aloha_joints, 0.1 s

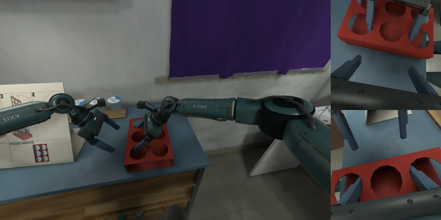R joints 88 7 -104 73 -52 45 -55, 468 147 803, -14 67 -72, 98 21 0, 101. L joints 83 70 -90 107 -68 60 -50, 447 234 823, 11 -56 -82, -98 -21 1, 110. Torso joints 264. Base. Camera 115 5 1208, 81 5 -59, 7 -100 0
[1.440, 1.225, -1.565, 1.860, -1.184, 1.041, -0.872, 1.00, 1.535, 0.130, -1.808, 1.274, -0.911, 0.780, -0.966, 0.92, 0.264, 0.000, 0.000, 0.000]

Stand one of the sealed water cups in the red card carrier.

[1.440, 1.222, -1.565, 1.855, -1.184, 1.041, -0.874, 1.00, 1.512, 0.120, -1.804, 1.257, -0.906, 0.783, -0.987, 0.83, 0.264, 0.000, 0.000, 0.000]
